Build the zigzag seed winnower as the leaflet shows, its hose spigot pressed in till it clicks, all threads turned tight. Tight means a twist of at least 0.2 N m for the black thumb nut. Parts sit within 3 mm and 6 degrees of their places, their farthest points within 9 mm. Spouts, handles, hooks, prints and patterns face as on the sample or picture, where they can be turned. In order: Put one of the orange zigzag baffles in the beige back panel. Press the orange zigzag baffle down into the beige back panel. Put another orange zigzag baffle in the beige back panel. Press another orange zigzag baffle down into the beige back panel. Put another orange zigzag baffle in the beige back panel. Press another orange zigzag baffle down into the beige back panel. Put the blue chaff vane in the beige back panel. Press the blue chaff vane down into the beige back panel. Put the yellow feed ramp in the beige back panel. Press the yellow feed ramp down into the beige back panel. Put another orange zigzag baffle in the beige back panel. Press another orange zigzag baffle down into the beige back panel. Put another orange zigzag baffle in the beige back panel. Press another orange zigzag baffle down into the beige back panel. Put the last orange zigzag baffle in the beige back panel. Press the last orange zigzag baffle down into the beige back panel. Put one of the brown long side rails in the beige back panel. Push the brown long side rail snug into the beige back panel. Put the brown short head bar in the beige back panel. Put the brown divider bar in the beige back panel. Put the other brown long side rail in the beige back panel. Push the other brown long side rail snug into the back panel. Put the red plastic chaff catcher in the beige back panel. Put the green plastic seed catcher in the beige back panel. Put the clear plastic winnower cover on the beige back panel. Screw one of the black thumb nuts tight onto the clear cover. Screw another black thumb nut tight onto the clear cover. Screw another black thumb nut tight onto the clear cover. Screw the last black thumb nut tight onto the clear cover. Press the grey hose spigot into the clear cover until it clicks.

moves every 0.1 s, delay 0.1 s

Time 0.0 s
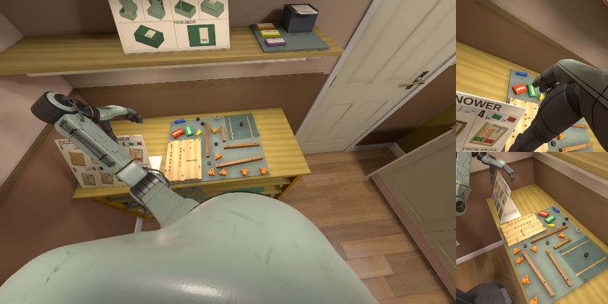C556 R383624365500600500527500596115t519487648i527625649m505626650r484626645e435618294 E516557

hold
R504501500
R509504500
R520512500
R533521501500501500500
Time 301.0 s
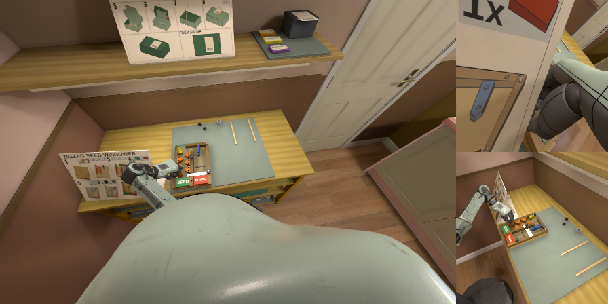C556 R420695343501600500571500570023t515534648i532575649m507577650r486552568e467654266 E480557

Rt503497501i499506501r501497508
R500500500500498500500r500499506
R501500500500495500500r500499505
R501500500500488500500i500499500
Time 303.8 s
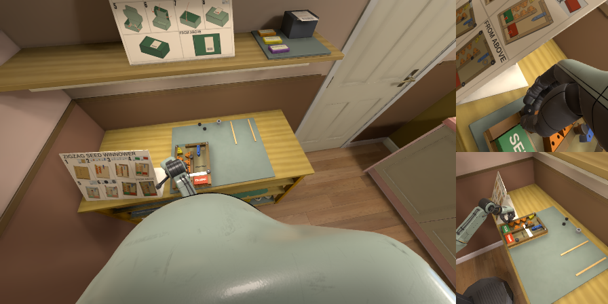C556 R420695344500600500435499576020t519534649i531573651m508572650r487548580e488659253 E480557

Rt500504499i499496499m500498499
R501500499t501515496i499490497m500494497r500501498
Rt502522493i498487496m499491495r500500496
Rt502523493i498486496m499489495
R500499499500504500500i497487495r500500496
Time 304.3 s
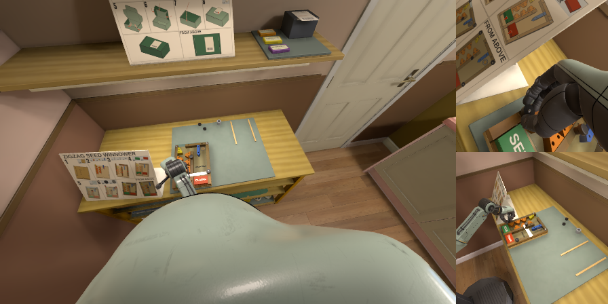C556 R420695343500600500435499576015t519537648i531572650m508571650r487549577e488659253 E480557

R500499499500514500500t503522493r500500497
R500499499500523500500t504523493i497487495m499489495r500500497
R500499499500526500500t506527491i498485495m499487494r500501497
R501499499500526500500t508529489i497484494m499485492r500501497
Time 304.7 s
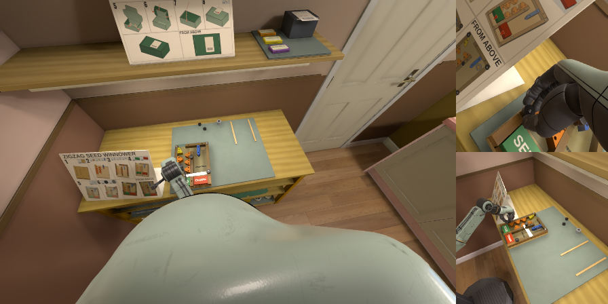C556 R420695343499600500455500589015t515537648i531571650m508572650r487548573e488659252 E480557

R501499499500526500500t510531489i497484494m500483492r500501497
R501499500500525499500r500501497
R501499499500520499500t511530489m499483492
R500499499500514500500t513531489r500501498
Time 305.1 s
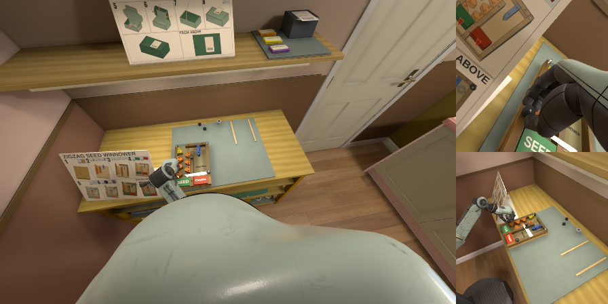C556 R420695343500600501489499599014t513538648i531570650m510573650r487550569e485659253 E480557

R501499499500508500500
R501499499
Rt515531488m498482491r500501500
hold
